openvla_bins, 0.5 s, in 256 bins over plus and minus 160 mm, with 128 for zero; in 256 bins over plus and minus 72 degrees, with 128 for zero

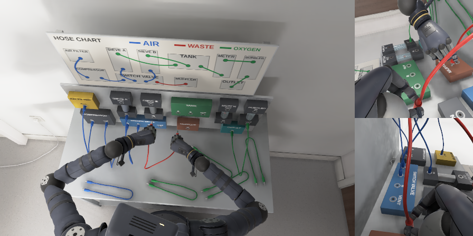R -2 101 1371, -7 -59 81, -98 -12 -17, 2, tips 14 32 124, 16 54 125, 7 45 63, -10 43 56, -22 42 51. L -123 48 1221, 18 -57 80, -98 -18 9, 2, tips 15 -34 124, 16 -56 126, 6 -45 63, -10 -43 56, -22 -42 51. Base. Camera 1442, -1 -42 -91

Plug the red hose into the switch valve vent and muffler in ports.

167 144 138 148 150 127 0 129 128 128 128 128 128 128 128 128 128 128 128 128 128 128 137 160 229 114 124 127 0 128 128 128 128 128 128 128 128 128 128 128 128 128 128 128 128 128 128
